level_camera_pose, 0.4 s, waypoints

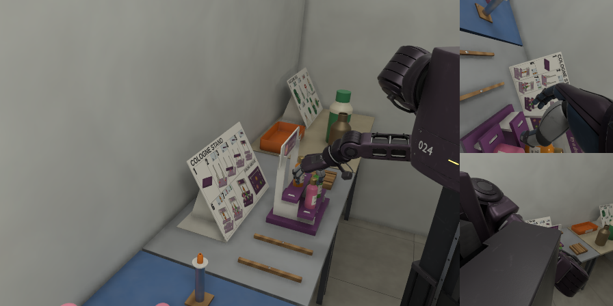R 272 592 1096, 5 90 43, -99 -2 14, 50, tips 13 8 104, 20 70 105, 5 71 105, -9 34 55, -18 33 50. Base. Camera 816, 2 42 91, 100 -4 0
R568648524505590543401498514050t500500500i500500500m500500500r500500500l500500500 B500500500

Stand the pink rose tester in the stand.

done
